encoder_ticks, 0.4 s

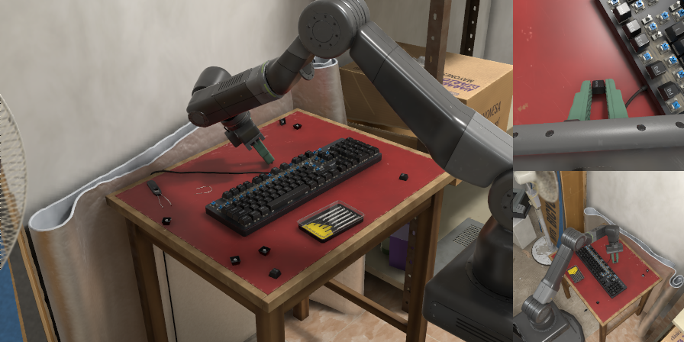R joints -16 62 55 -22 85 -41, 665 20 26, -24 -45 -86, -89 46 0, 18. Torso joints 323. Base. Camera -246 918 710, 63 -60 -49, -71 -71 -5
1870,2755,2678,1797,3015,1584,18,323,0,0,2048

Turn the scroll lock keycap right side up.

1843,2826,2623,1715,3127,1613,16,323,0,0,2048
